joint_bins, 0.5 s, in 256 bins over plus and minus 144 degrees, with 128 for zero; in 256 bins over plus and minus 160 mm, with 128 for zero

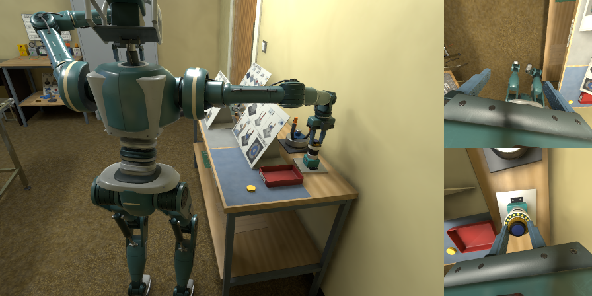R joints 51 99 -72 62 -75 74 125, 250 -732 141, 1 0 -100, 30 -95 0, 39. L joints 138 40 -108 104 -52 97 -120, 382 166 420, 0 0 -100, 0 -100 0, 110. Torso joints 423. Base. Camera -822 -365 684, 87 6 -50, 8 -100 3

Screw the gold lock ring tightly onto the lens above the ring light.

126 128 130 128 128 128 162 3 128 128 128 128 128 128 128 255 128 128 128 128
